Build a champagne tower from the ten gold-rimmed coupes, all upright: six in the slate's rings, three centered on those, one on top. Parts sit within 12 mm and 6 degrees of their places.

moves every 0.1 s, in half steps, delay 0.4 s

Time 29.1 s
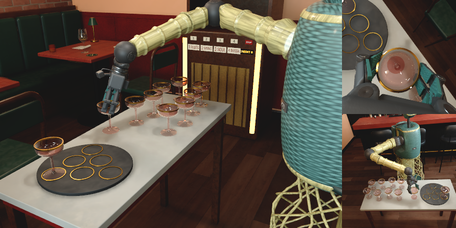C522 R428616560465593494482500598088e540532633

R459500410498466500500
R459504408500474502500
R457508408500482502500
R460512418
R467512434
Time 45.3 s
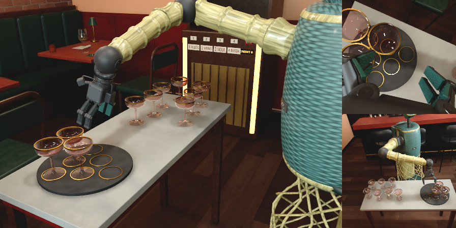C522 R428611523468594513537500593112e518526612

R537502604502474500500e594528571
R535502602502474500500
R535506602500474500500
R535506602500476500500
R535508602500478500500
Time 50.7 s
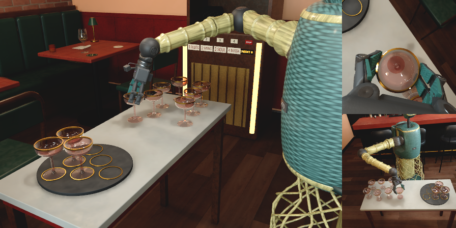C522 R452618594466594495484500599089e577543651

R477492397498480500500e430480467
R475492397500480500500e430482465
R475496397500480500500e428486462
R475496397500480500500e430486459
R477496397498480500500e430486455
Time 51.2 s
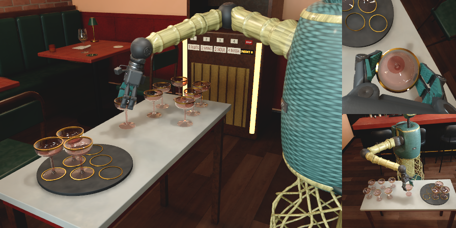C522 R445615567467594490471500596089e558537644

R477498397498482500500e430492453
R473500399500486502500
R473502399500492502500
R475506401500496500500
R476508415
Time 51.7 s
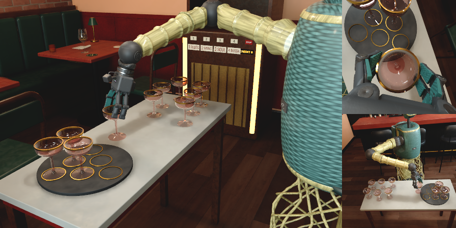C522 R438615536470594484453500588089e538533632

R478510431
R484512455
R489510477
R495506490
hold
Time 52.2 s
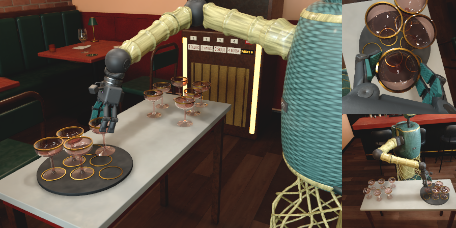C522 R431617513470594483450500587089e520531616

hold
hold
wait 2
R502500502
hold
hold
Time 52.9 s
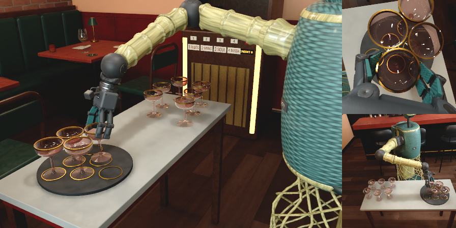C522 R430619511470594483450500587089e517532613

hold
R500500498
R498504498
R498508498
R498510496e496514498
R498510498e496514498
R500508500
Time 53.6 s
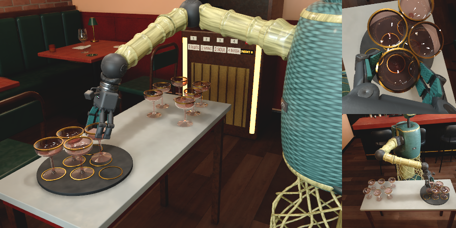C522 R430619512470594483450500587089e517532613

R500504498
hold
hold
R500500500500500500513
hold
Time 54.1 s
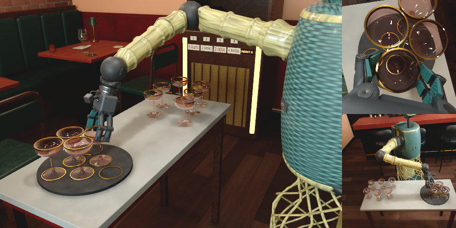C522 R429622511470594483450500587089e517534613

hold
hold
hold
hold
R500488500
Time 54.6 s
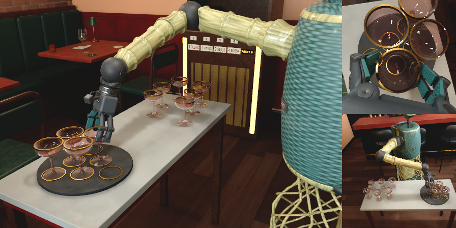C522 R429622511470594483450500587102e517534613

R502474500
R504464500
R506460506
R521466521
R538476538
R555482557500504500500
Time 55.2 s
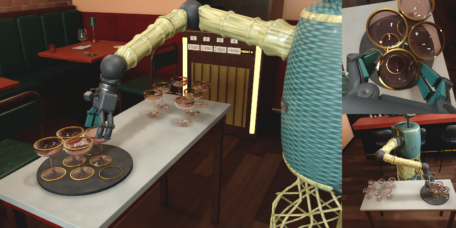C522 R430618512470594483450500587102e518532613

R568488569500510500510
R574492574500520500500
R574496576500526498500e581510562
R572496574500532498500e579514556
R570500573500534498500
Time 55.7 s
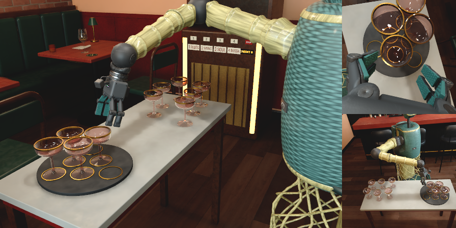C522 R441611524469594484453500588103e531529625

R570500571502536498500
R570500571502536498500
R568500571500536498500
R568504571500536498500
R568504573502538498500
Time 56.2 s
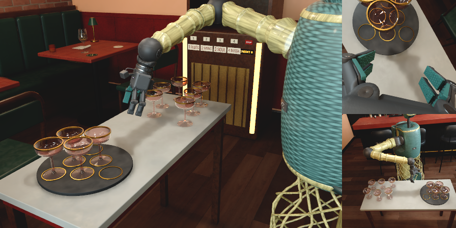C522 R460610544466594493481500598112e553532640

R570504573502538498500
R570504571502536498500
R570506571500536496500
R570506573500534498500
R572508576502532498500
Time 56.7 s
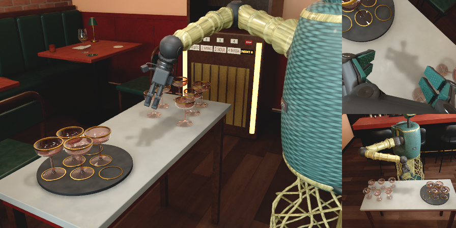C522 R479611564466594505515501599112e576538651

R576512576502526498500
R572516574502518498500
R563520565500510498500
R551522554
R534522534502502498500
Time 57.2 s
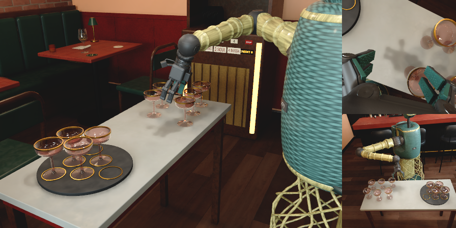C522 R498613584470594514543501590112e605551656

R519520517
R506512506
hold
hold
R500500498
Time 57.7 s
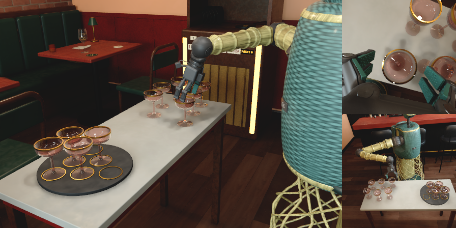C522 R510619596471595515547500588112e625562656

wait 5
R498502498
R498506498
R498510498500500500495
R498510498
R498510498
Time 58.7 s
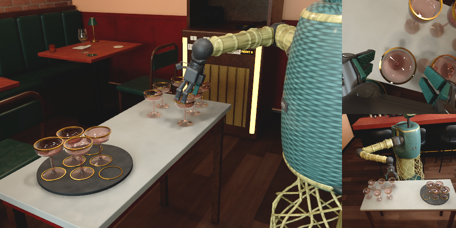C522 R510619596472595515547500588112e625562656

R498510500
R498510500500500502492
R500510500
R500510500
R498510500
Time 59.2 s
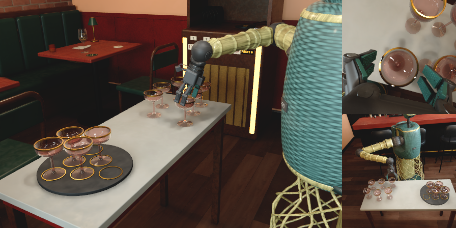C522 R510622596472595515547500588107e625562656

hold
hold
R500498498500500500487
hold
R500500500
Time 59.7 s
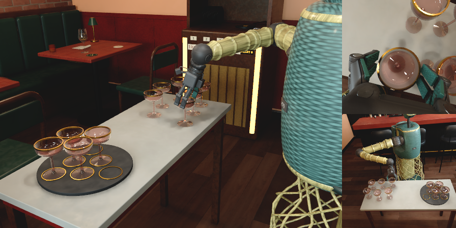C522 R509625596471594515547500588099e625562656

R500500500500500500494
hold
hold
R500488498
R498478498
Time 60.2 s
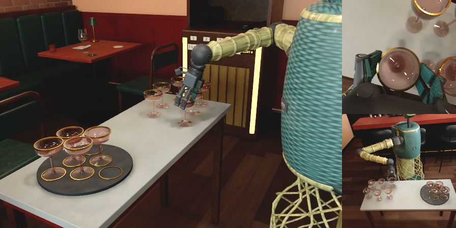C522 R509625596471594515547500588089e625562656

R490472491
R475470481
R452474468502504500500
R434478457500508500500
R421482448500514500500e368438495
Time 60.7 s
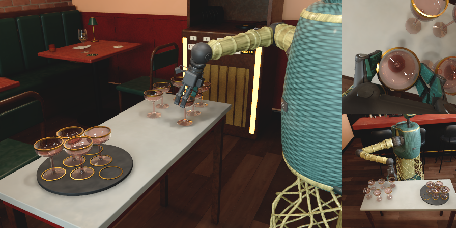C522 R509621596471594515547501588089e623561656

R417486444500522500500
R423490446500530500500
R429490452500534500500
R434494455500534502500
R434494455500534502500
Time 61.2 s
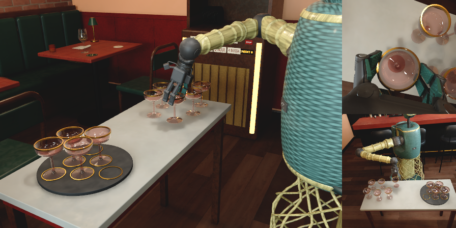C522 R491616584473595519557500582089e593547655

R434494455500536500500
R434494455500536500500e397478451
R434496455500534502500
R434498455500534502500
R434496455500534502500
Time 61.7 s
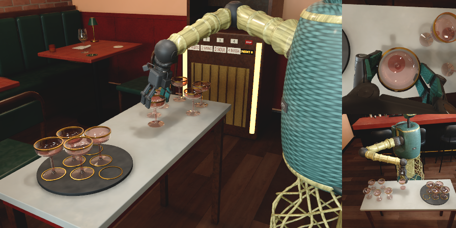C522 R474615573480595526579500562089e560534644

R434496453500534500500
R432498453500534500500
R427498450500534502500
R421498446500528502500e422500430
R417500442500522500500e422510426
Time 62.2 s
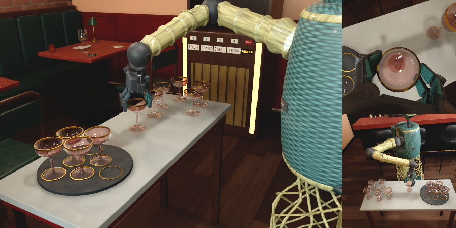C522 R455615561490595531595500532089e535530629

R415502440500512500500
R417504440500504502500
R429508446
R444512455
R462512468
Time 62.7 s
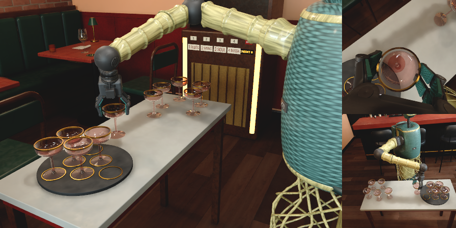C522 R434615546500595532600499505089e514530609

R481510481
R494506492
hold
hold
hold
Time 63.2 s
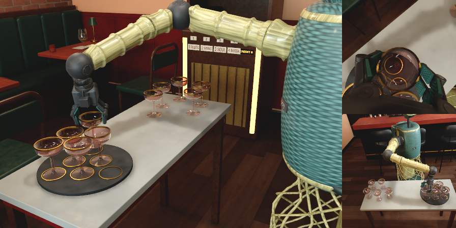C522 R418618534499595533600499504089e503532595

hold
hold
R502498500
R502498502
hold
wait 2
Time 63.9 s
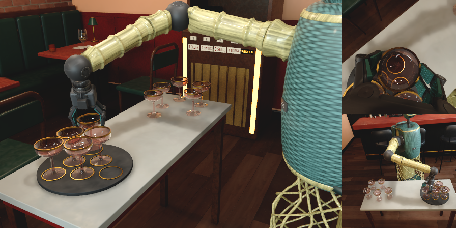C522 R418619534499595532600500505089e503532595

R500500496
R500504494
R500506492
R498508494
R498508494
R500508496
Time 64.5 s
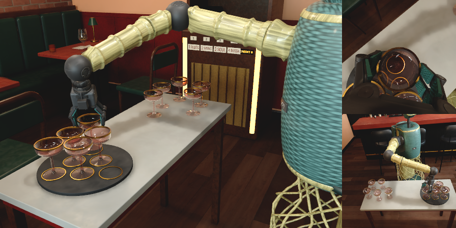C522 R418619534499595532600500505089e503533595

R502508496
R502504498
hold
hold
R500500498500500500513
